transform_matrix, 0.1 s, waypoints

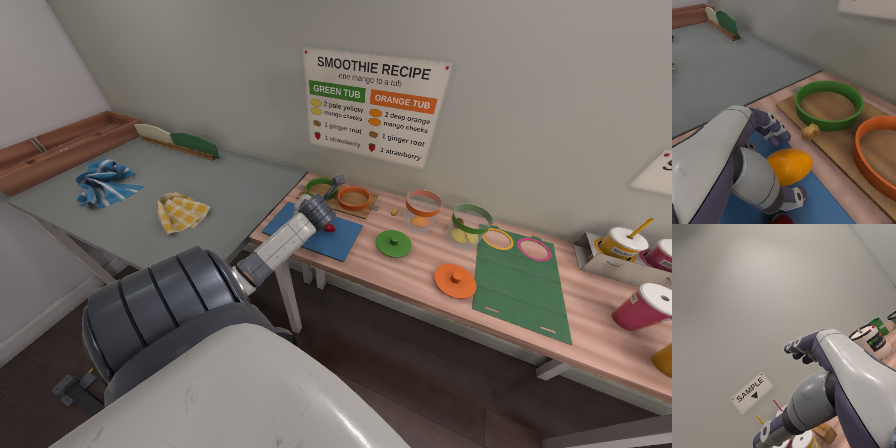R 459 -389 355, 71 70 -2, 66 -66 36, 96, tips 15 -12 123, 21 106 124, 4 106 125, -13 107 122, -28 104 102. L 479 563 26, 52 12 -85, 12 -99 -7, 57, tips 15 -10 125, 24 -83 126, 7 -83 125, -10 -40 66, -22 -39 59. Base. Head 48 45. Camera 104 60 599, 47 53 -71, 74 -67 0
right matrix: -0.237 0.661 0.712 0.459 0.270 -0.659 0.702 -0.389 0.933 0.359 -0.022 0.355; gripper: 0.096; thumb: 0.015 -0.012 0.123; index: 0.021 0.106 0.124; middle: 0.004 0.106 0.125; ring: -0.013 0.107 0.122; little: -0.028 0.104 0.102
left matrix: 0.847 0.123 0.518 0.479 0.070 -0.990 0.121 0.563 0.527 -0.067 -0.847 0.026; gripper: 0.057; thumb: 0.015 -0.010 0.125; index: 0.024 -0.083 0.126; middle: 0.007 -0.083 0.125; ring: -0.010 -0.040 0.066; little: -0.022 -0.039 0.059
base: 0.000 0.000 0.000
head: 0.841 0.787

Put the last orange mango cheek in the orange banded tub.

right matrix: -0.237 0.661 0.712 0.460 0.270 -0.659 0.702 -0.389 0.933 0.359 -0.023 0.355
left matrix: 0.848 0.115 0.517 0.479 0.062 -0.991 0.119 0.562 0.526 -0.069 -0.848 0.024; gripper: 0.047; thumb: 0.015 -0.015 0.125; index: 0.024 -0.078 0.126; middle: 0.007 -0.078 0.125; ring: -0.010 -0.040 0.065; little: -0.021 -0.039 0.058
base: 0.000 0.000 -0.001
head: 0.828 0.785
